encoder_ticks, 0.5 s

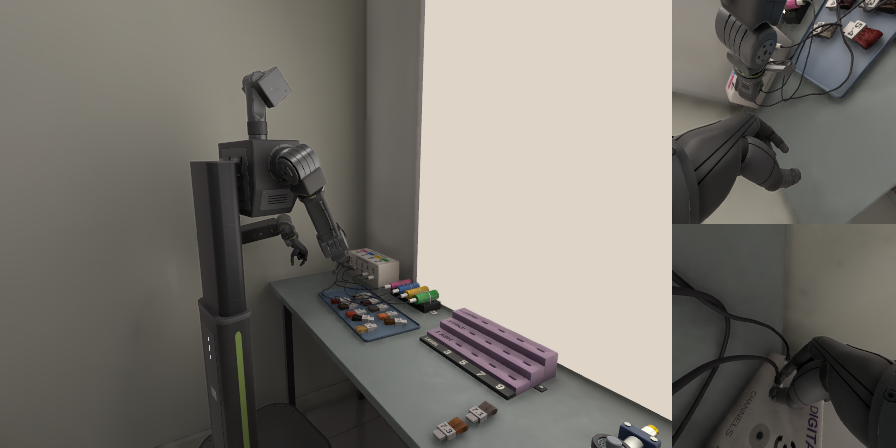R joints 27 -4 -59 53 -22 -18 -15, 549 108 55, 78 -12 -62, 15 99 -1, 3, tips 14 27 105, 14 48 106, 5 38 54, -9 36 48, -19 35 43. L joints -26 18 -26 133 162 81 -170, 283 163 121, -11 32 -94, -95 24 20, 14, tips 13 -20 105, 13 -58 105, 6 -37 63, -9 -34 55, -18 -33 49. Torso joints 875. Base. Camera -474 -1055 574, 61 77 -19, 78 -63 -2
2357,2007,1375,2652,1800,1846,1878,3,14,27,105,14,48,106,5,38,54,-9,36,48,-19,35,43,1755,2248,1751,3558,3894,2966,115,14,13,-20,105,13,-58,105,6,-37,63,-9,-34,55,-18,-33,49,875,0,0,2048

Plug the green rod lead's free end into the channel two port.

2387,2003,1350,2613,1765,1859,1950,0,15,52,95,18,24,93,5,38,53,-9,36,47,-18,35,44,1757,2247,1751,3556,3894,2967,114,14,13,-20,105,13,-58,105,6,-37,63,-9,-34,55,-18,-33,49,875,0,0,2048
